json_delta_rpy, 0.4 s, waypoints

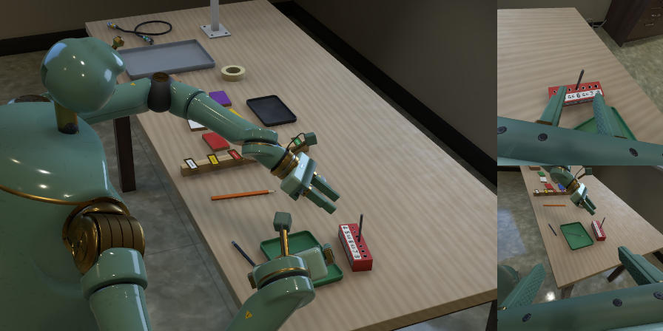R 394 -393 279, 53 69 -50, 85 -39 35, 110. L 678 -102 129, 58 -56 -59, -68 -73 2, 40. Camera -163 -1235 1107, 41 74 -53, 88 -48 1

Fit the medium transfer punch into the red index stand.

{"right": {"position": {"x": 0.2, "y": 0.1, "z": -0.2}, "rotation": {"roll": -0.1, "pitch": 0.0, "yaw": 0.0}}, "left": {"position": {"x": -5.3, "y": 5.0, "z": 10.4}, "rotation": {"roll": 0.1, "pitch": 0.3, "yaw": -0.1}}}
